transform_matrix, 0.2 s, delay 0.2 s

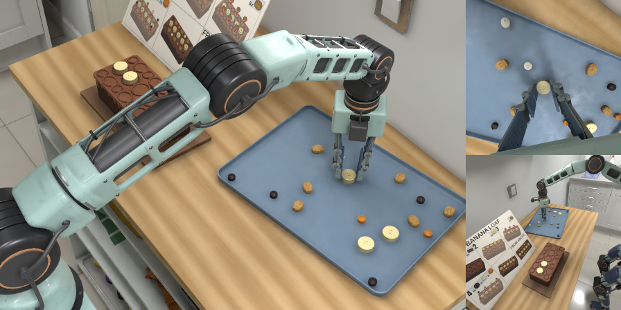R 691 3 32, 0 -1 -100, 71 -70 1, 29. Base. Camera -61 -625 1066, 41 56 -72, 81 -59 0
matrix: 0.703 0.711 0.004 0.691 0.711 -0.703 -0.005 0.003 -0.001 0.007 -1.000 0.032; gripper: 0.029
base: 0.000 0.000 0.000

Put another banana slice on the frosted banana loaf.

matrix: 0.703 0.711 0.005 0.691 0.711 -0.703 -0.005 0.003 0.000 0.007 -1.000 0.031; gripper: 0.024
